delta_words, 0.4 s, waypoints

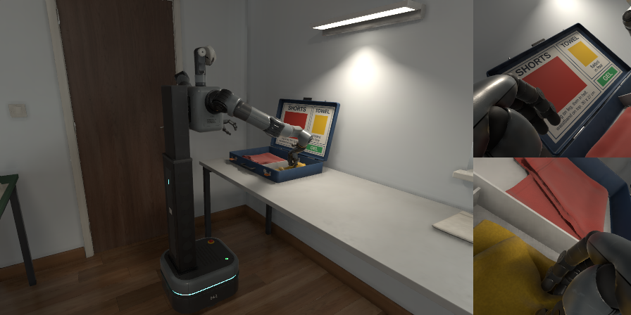R 372 513 1727, 3 100 -9, -40 9 91, 21, tips 17 27 124, 25 64 125, 6 65 125, -14 63 121. L -33 345 2094, 64 76 -8, -76 65 9, 40, tips 16 -18 124, 26 -75 125, 6 -75 125, -15 -76 121. Base. Camera 561, 0 26 97, 100 0 0

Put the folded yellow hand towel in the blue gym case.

R left 2 away 5 tipaway 0 close 14t499507500i499491500m500491500r501492499 L right 0t500499500i500500500m500500500r500501500 B500500500
